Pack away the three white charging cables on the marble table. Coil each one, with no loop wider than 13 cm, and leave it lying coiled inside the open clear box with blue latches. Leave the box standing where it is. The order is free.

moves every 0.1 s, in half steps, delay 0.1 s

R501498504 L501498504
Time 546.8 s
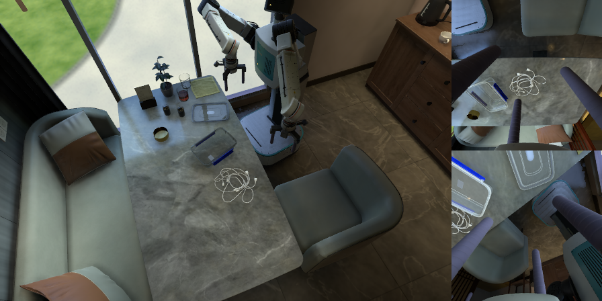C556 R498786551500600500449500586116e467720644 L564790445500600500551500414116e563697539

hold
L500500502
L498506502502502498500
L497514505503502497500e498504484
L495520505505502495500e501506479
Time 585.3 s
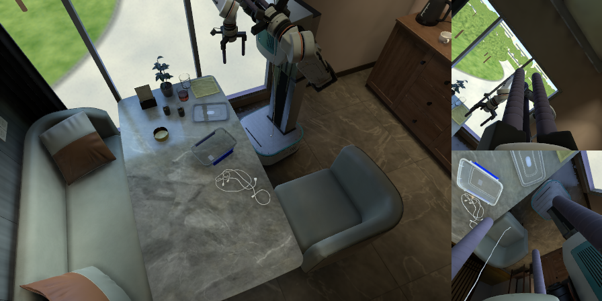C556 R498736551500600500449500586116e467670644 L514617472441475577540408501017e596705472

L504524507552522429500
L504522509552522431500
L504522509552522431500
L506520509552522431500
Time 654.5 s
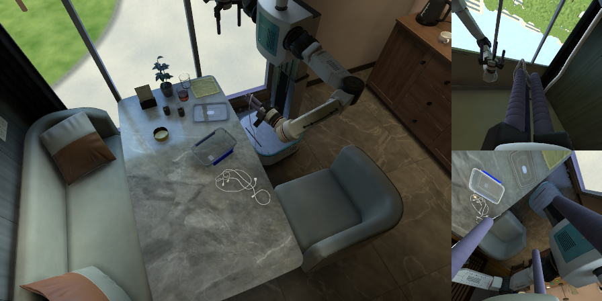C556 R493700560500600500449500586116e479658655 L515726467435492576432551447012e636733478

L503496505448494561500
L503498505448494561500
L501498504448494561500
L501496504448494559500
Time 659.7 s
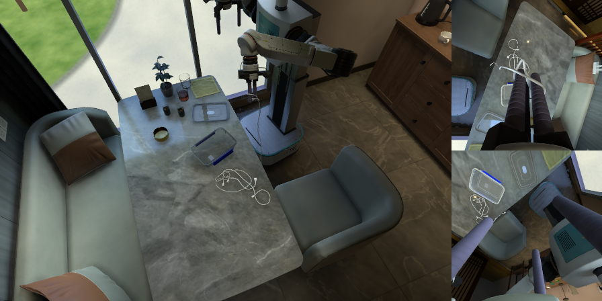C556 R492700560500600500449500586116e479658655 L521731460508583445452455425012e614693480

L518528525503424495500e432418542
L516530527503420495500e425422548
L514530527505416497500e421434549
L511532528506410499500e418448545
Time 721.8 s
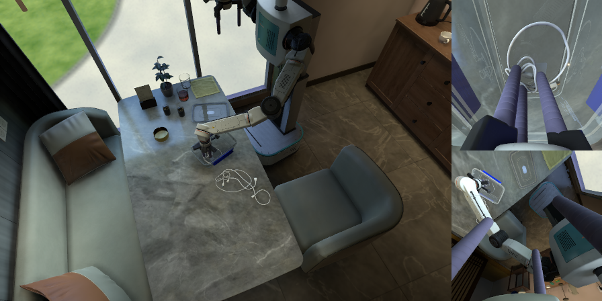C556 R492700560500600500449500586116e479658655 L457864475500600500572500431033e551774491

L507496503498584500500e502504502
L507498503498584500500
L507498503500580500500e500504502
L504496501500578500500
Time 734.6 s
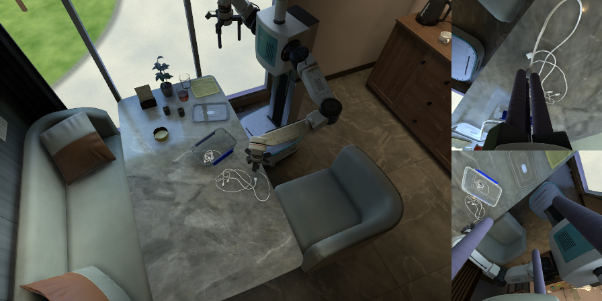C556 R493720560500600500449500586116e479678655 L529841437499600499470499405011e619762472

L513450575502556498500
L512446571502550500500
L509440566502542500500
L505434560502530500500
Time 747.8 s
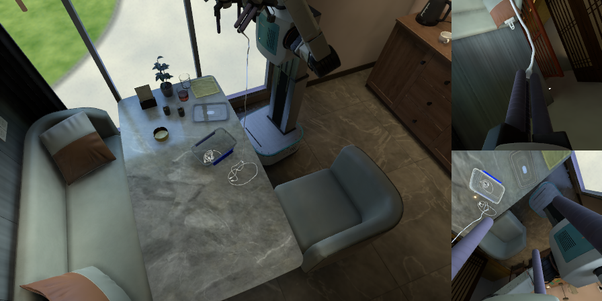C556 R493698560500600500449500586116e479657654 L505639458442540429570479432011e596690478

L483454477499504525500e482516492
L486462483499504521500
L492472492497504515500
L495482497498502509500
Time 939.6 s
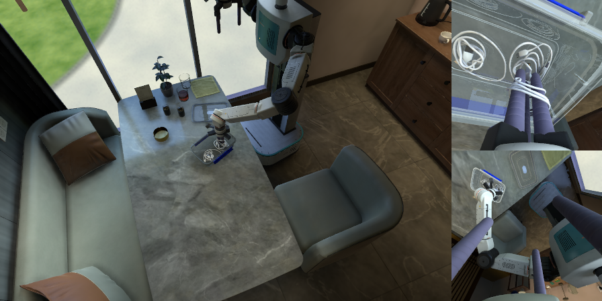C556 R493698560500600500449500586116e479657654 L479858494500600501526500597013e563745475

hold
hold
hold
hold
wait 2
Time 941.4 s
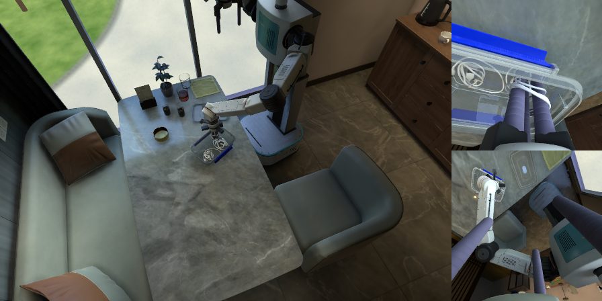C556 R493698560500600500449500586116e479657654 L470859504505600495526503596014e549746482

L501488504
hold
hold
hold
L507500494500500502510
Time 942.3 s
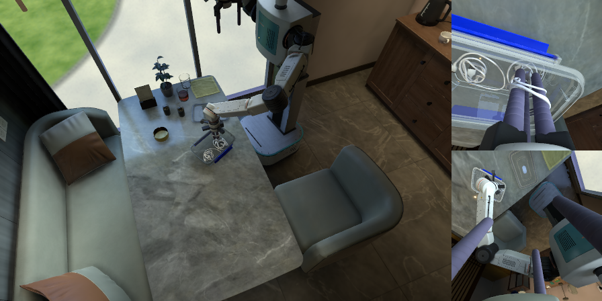C556 R493698560500600500449500586116e479657654 L472857502504600497526502597015e552746480

L515502486502500502500
L515502486502500502500
L516502488503500503500
L515502486503500503500
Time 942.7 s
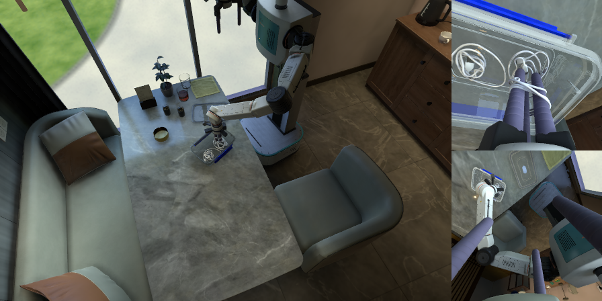C556 R493698560500600500449500586116e479657654 L475858498502600499526501597016e557746478

L514500489
L509498494
hold
hold
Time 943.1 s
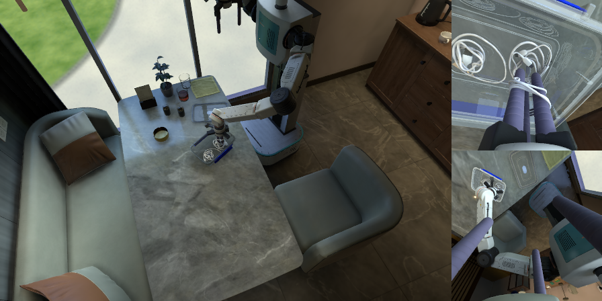C556 R493698560500600500449500586116e479657654 L478859495500600500526500597016e561746476

hold
L500498502
hold
hold
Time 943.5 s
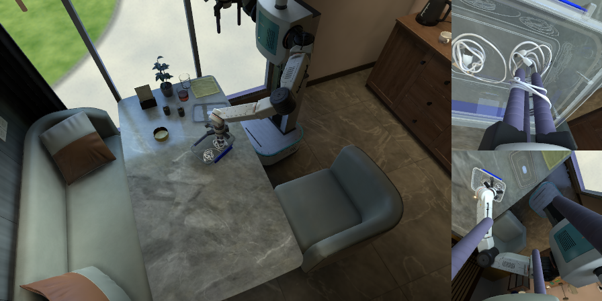C556 R493698560500600500449500586116e479657654 L478859495500600500526500597016e561746476

hold
hold
hold
hold
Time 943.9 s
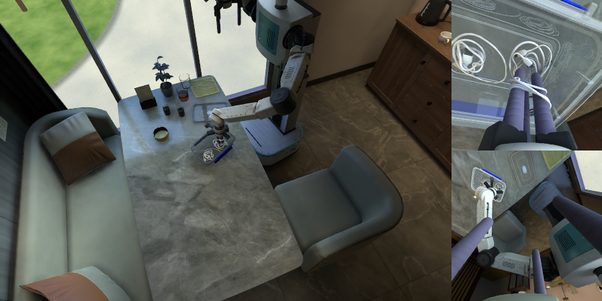C556 R493698560500600500449500586116e479657654 L478859495500600500526500597016e561746476

hold
hold
hold
hold
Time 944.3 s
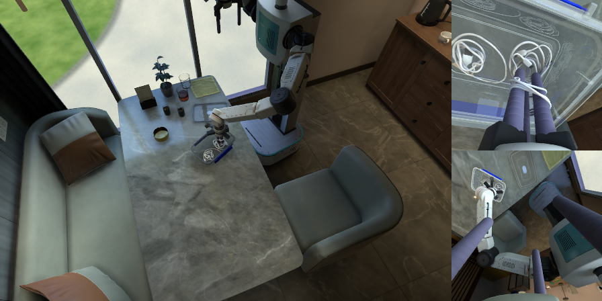C556 R493698560500600500449500586116e479657654 L478859495500600500526500597016e561746476

hold
L499502504500500502492
L497506505
L499506504500500500500
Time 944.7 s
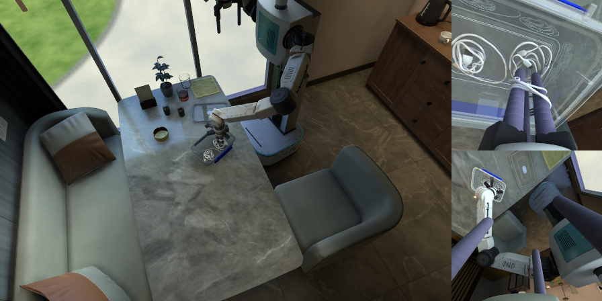C556 R493698560500600500449500586116e479657654 L478859496500600500526500597016e561746476

L499504504
hold
L500494502500500500497
L500488502
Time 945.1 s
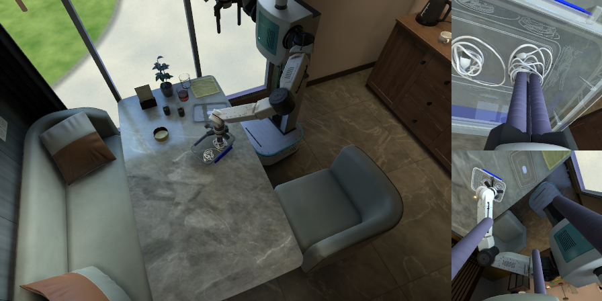C556 R493698560500600500449500586116e479657654 L477861496500600501526500597009e560747477

L502488502500500500503
L502488502e502504500
L500490502
hold
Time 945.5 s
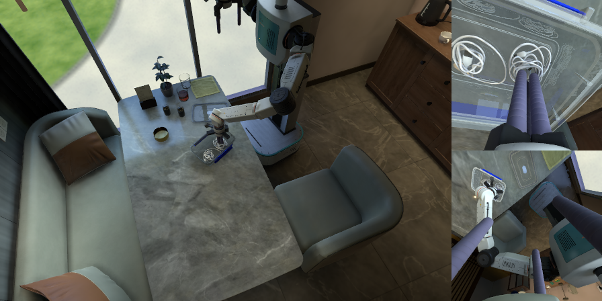C556 R493698560500600500449500586116e479657654 L477859496500600501526499597009e561746476

L501496504500500500496
L501496504
hold
L500498502500500500505
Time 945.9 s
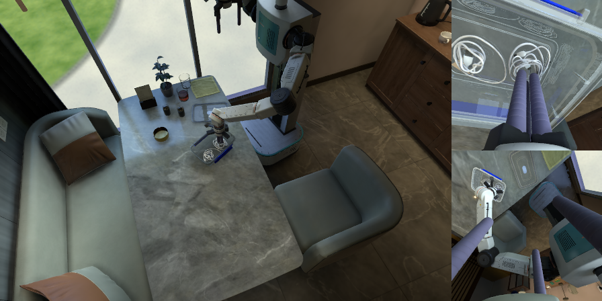C556 R493698560500600500449500586116e479657654 L477858496500600501526499597009e561746476

L500494502
L500488502498500500500
L502482502
L503478503
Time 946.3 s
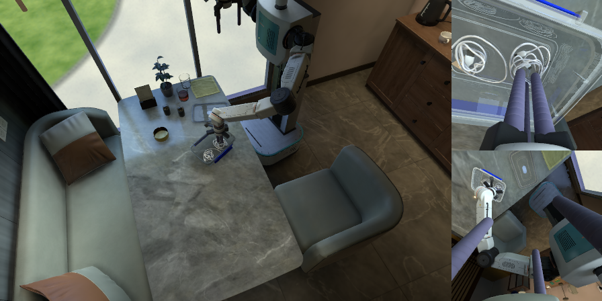C556 R493698560500600500449500586116e479657654 L477857496500600501526500597014e561745476

L501472504
L500470502
L505480493
L511494483
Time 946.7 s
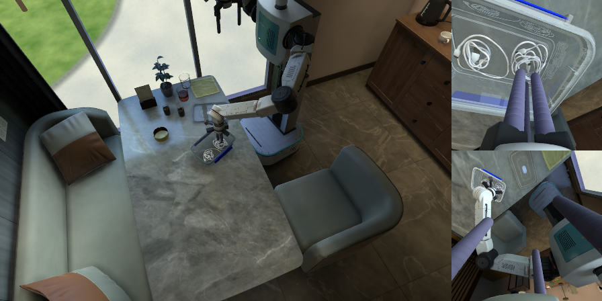C556 R493698560500600500449500586116e479657654 L477852496500600500526500597014e562742475

L516498472
L520498463e523506493
L520500463e521506493
L516500472e516508496
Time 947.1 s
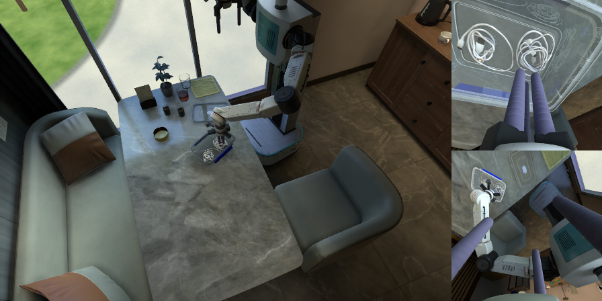C556 R493698560500600500449500586116e479657654 L480851490500600500526500597014e567742474

L511498483e508504498
hold
hold
hold
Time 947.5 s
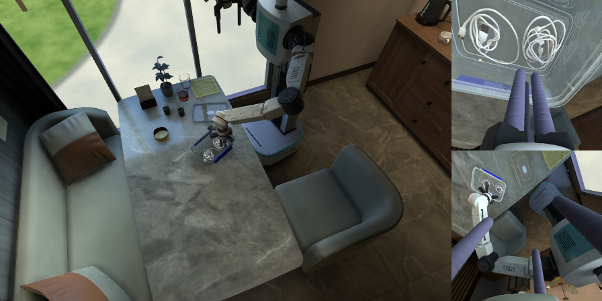C556 R493698560500600500449500586116e479657654 L483852485500600500526500597014e569742473

L506498499
L511498493
L514496489
L514496489
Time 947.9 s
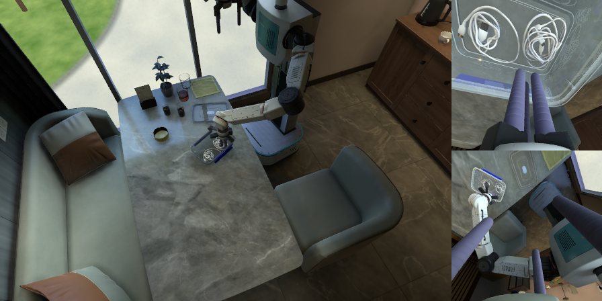C556 R493698560500600500449500586116e479657654 L484852484500600500526500597014e570742472

L512498491
L512498491
L512498491
L510498491
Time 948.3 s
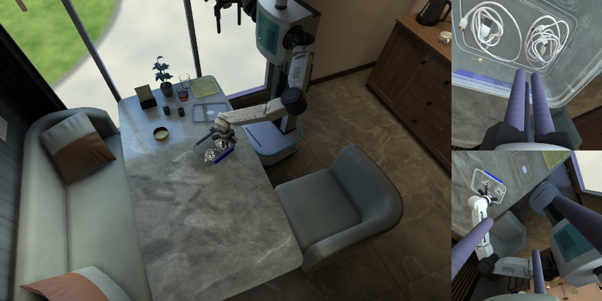C556 R493698560500600500449500586116e479657654 L486852482500600500526500597014e573742472

L505496495500494500500
L498496500500488500500
L491498506498480500500
L489498507498474500500e482504504
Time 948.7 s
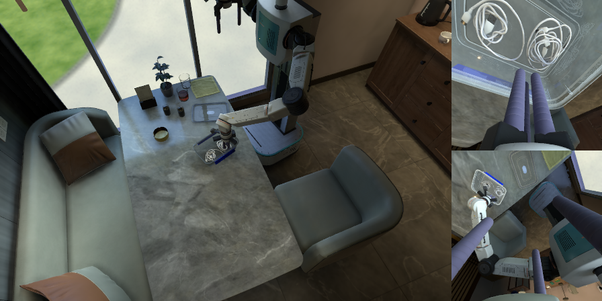C556 R493698560500600500449500586116e479657654 L487852480500600501522500598014e574741471

L491498504500468500500e489508505
L492498502500464500500
L494500501500462500500
L498502500500464500497
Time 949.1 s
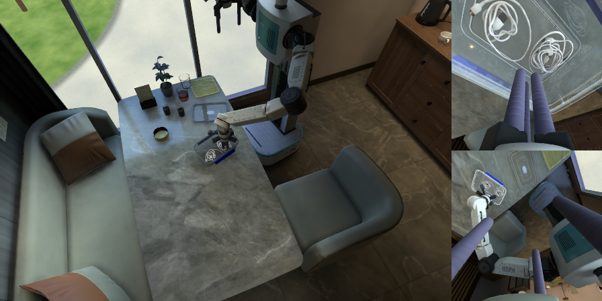C556 R493698560500600500449500586116e479657655 L485852480500600500498500600014e572741472

L496500499500464500500
L496500499500464500500
L498500500500464500500
L498500498500464500500e490502502
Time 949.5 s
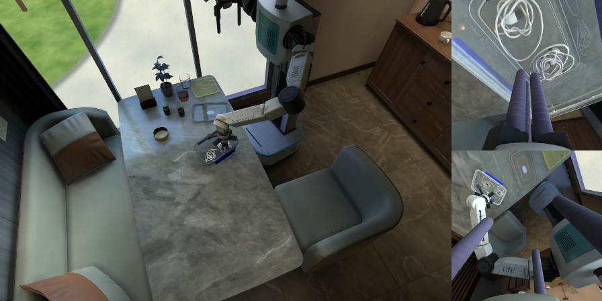C556 R493698560500600500449500586116e479657655 L484853480500600500470500595011e570741473

L498500498500462500500
L498500500498464500500
L496498501498468500500e493506504
L496500501500470500503
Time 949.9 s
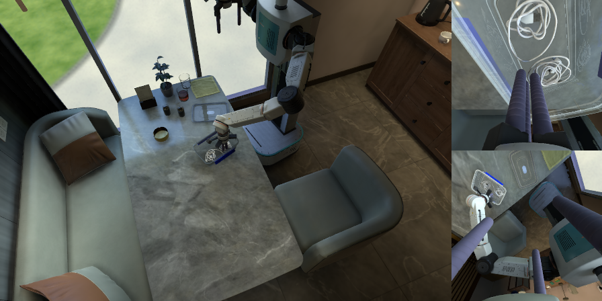C556 R493698560500600500449500586116e479657654 L483853479500600500444500583011e569740473

L498500500500476500500
L500500500500486500500
L500498500500494500500
L500498502500498500496
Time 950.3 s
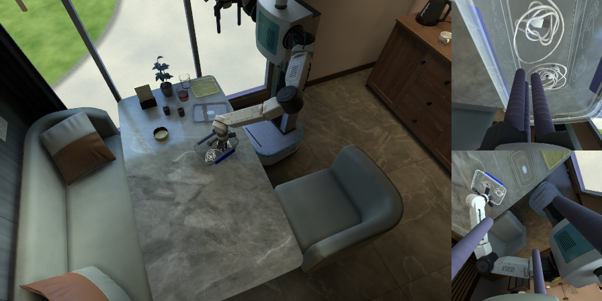C556 R493698560500600500449500586116e479657654 L483854479500600500430500572014e568740473

hold
hold
hold
hold
L506508499498506502500
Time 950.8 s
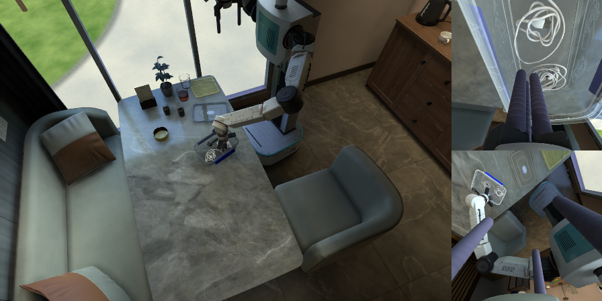C556 R493698560500600500449500586116e479657655 L482854479500600500430500571010e568740473

L509520496497510505500
L511526493495512505500
L509528494495514507500
L507526496497510505500
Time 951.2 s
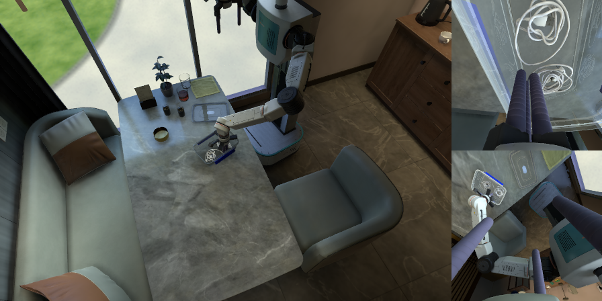C556 R493698560500600500449500586116e479657655 L484858478498600498434500575010e569742473

L504522501
L500518502
L500518502
L496514501
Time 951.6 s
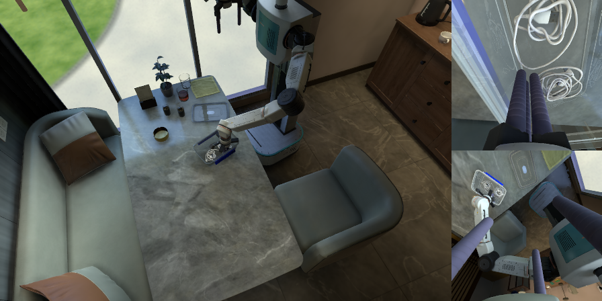C556 R493698560500600500449500586116e479657655 L485863477495600497438499578010e569744473

L489508498
L483500498e487516507
L481496498e485514507
L481496496e477508507
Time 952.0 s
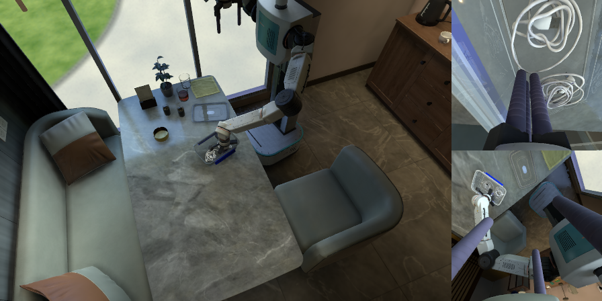C556 R493698559500600500449500586116e479657654 L482866476496600497438499578010e567747474

L483496498
L498496500
L512492506
L516486507
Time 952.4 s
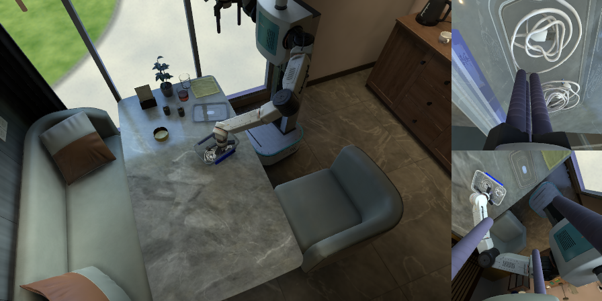C556 R492698560500600500449500586116e479657654 L479866475496600497438499578010e565747475

L512476506
L508470506
L502466508
L493460506
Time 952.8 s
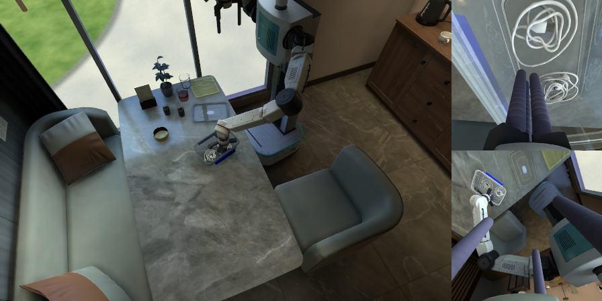C556 R493698560500600500449500586116e479657654 L482861476495600497438499578010e568744473

L487458505
L486464503e492494502
L491474504
L497484503
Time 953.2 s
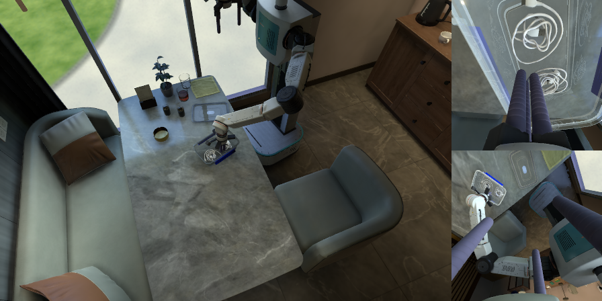C556 R493698560500600500449500586116e479657654 L479853477495600497438499578010e568740473

hold
hold
hold
L488498501
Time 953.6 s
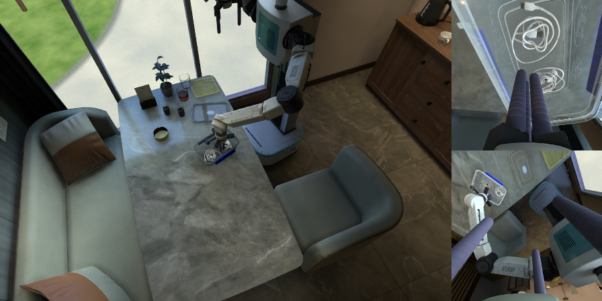C556 R493698560500600500449500586116e479657654 L479852477495600497438499578010e568740473

L472496496502500498500
L455496492
L442496491502500498500
L438496489502500498500e437522531
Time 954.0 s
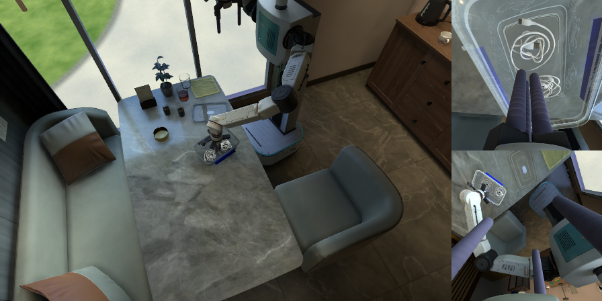C556 R493698560500600500449500586116e479657654 L471852475497600498438499578010e562741475

L436496488502500498500e432530536
L442498487500500498500
L446496490500500498500
L461494490
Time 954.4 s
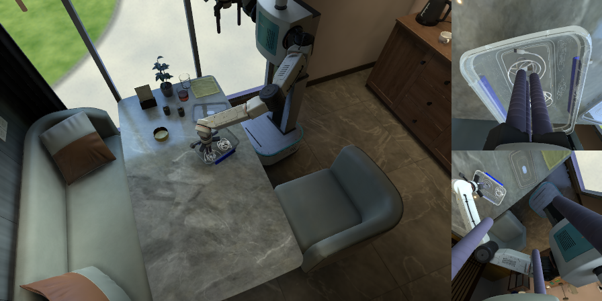C556 R492698560500600500449500586116e479657654 L458852472500600500438500578010e548745482

L474496494
L486496493
L488496492
L488498492500500500500
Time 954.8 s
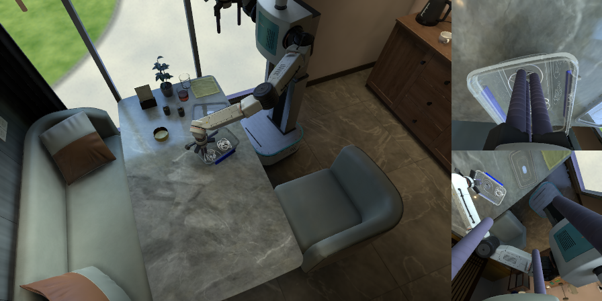C556 R493698560500600500449500586116e479657654 L452851470500600500438500578010e541747487

L488498494
L488498492
L488496494
L495496497
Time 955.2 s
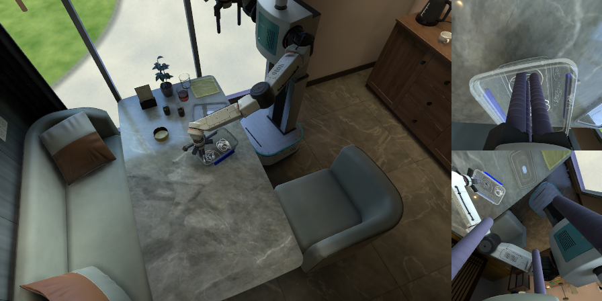C556 R493698560500600500449500586116e479657654 L449851468500600500438500578010e538749491

hold
hold
L510494508
L517486513
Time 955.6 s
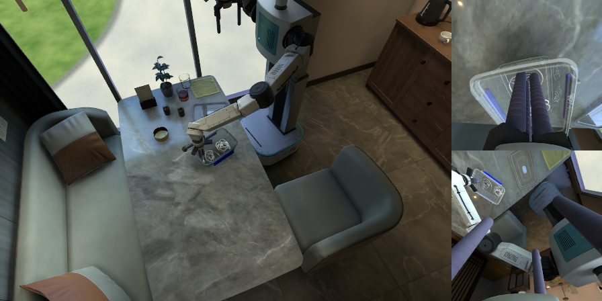C556 R493698560500600500449500586116e479657654 L449851468500600500438500578010e537749491

L519472510
L516456509e516482482
L518438506e522474479
L524424505500498500507
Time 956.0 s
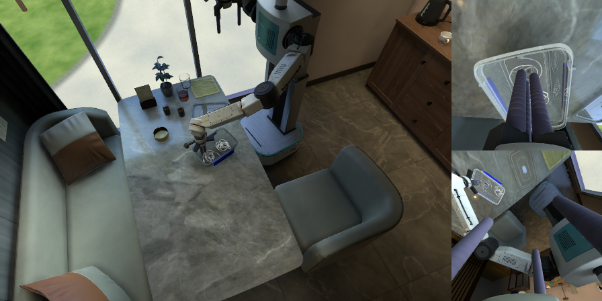C556 R493698560500600500449500586116e479657654 L452844469500600500438500578010e542745486

L543428500500492500500
L564442494500484498519
L581456488502476498500
L593466485502472500513e582478463
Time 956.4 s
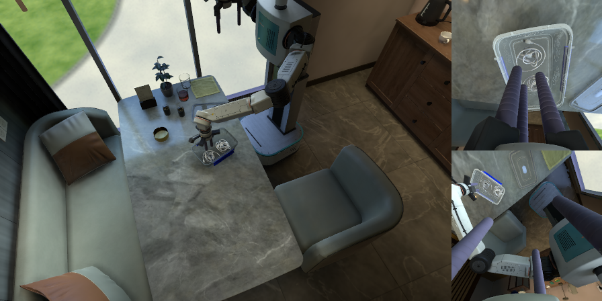C556 R493698560500600500449500586116e479657654 L463830468500600499431500573029e554734478

L597470484502470500500
L596470482502470498511
L597470484502470498500
L597470484500470498511
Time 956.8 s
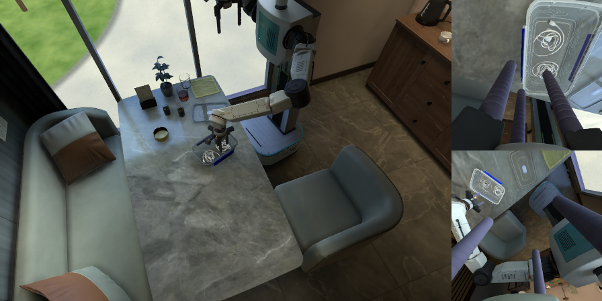C556 R493698559500600500449500586116e479657654 L483824464499600500417500556055e574728471

L595472485500470498500e592492491
L593472485502470498508
L585476485502474498500
L571478488502478498505
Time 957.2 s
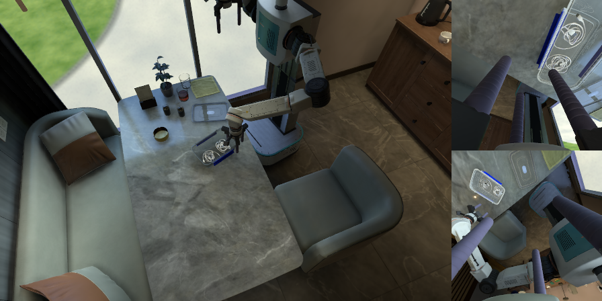C556 R493698560500600500449500586116e479658655 L504818460499600500407499536076e596725469

L554484492502482498500
L536488494500488498500
L518492498
hold
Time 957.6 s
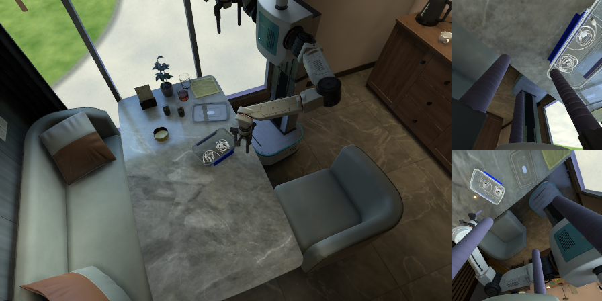C556 R493698560500600500449500586116e479658655 L514815458500600500403500525081e608725470

L501498504
hold
hold
hold
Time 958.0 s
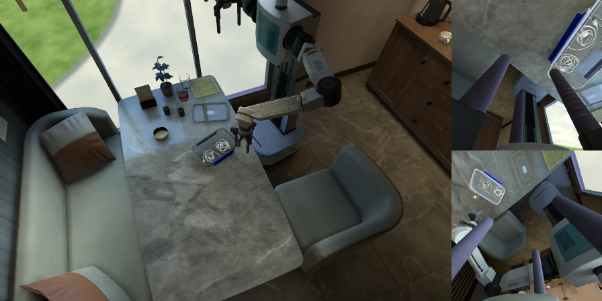C556 R492698560500600500449500586116e479658655 L514815458500600500403500525081e609725470

hold
hold
hold
hold
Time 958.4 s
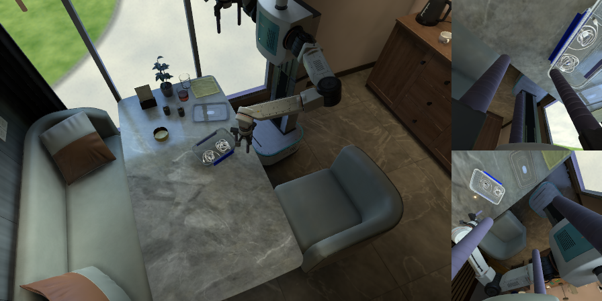C556 R493698560500600500449500586116e479657655 L514815458500600500403500525081e609725470

hold
hold
hold
hold
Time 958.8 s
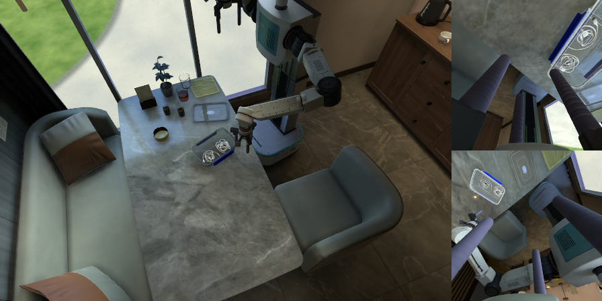C556 R493698560500600500449500586116e479657655 L514815458500600500403500525081e609725470

done
